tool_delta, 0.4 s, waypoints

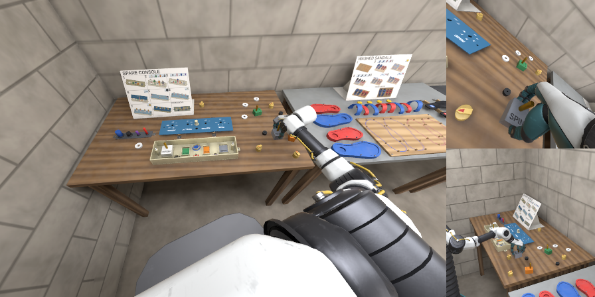R 303 598 578, 0 100 0, -10 0 99, 51, tips 15 12 124, 24 77 126, 7 77 126, -9 40 58, -21 40 53. Base. Head -25 52. Camera 704, 0 79 61, 100 0 0

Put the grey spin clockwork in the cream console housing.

R581496468501500501485t501518498i499491499m500490498r499501499l500501499 B500500500 E501500
